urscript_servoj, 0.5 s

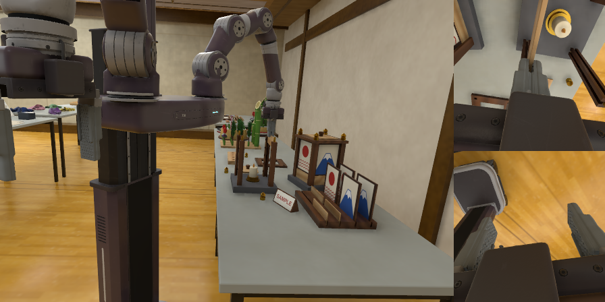R joints 60 26 3 117 0 34 -60, 238 -499 349, 0 0 -100, 0 -100 0, 94. L joints 68 31 26 101 0 23 -129, 195 531 249, 0 0 -100, -87 -48 0, 4. Torso joints 870. Base. Camera 570 -701 443, -42 88 -22, 89 44 5
servoj([1.0499, 0.4535, 0.0578, 2.0361, -0.0003, 0.5960, -1.0499]) # right
rq_move(0) # right
servoj([1.1955, 0.5326, 0.4562, 1.7586, -0.0059, 0.3934, -2.2550]) # left
rq_move(244) # left
set_torso([0.870])
set_base([0.000, 0.000, 0.0000])

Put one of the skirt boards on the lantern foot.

servoj([1.1942, 0.7402, 0.5248, 1.6375, -0.0109, 0.2351, -2.2485]) # left
rq_move(255) # left
